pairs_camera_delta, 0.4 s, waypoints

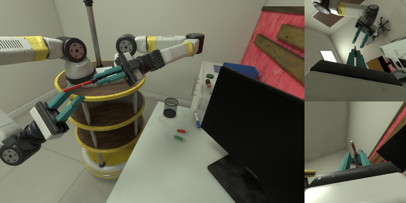R -226 -23 409, 73 -67 -14, 64 74 -21, 32. L -165 -69 438, -67 40 -62, 49 87 3, 8. Camera 571, 5 -82 -58

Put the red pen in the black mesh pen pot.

R: position x=-27 y=+23 z=+5 rotation rx=-0.1 ry=+0.0 rz=+0.0 | L: position x=+33 y=-19 z=+32 rotation rx=-8.1 ry=+5.2 rz=-7.4 grip=-8
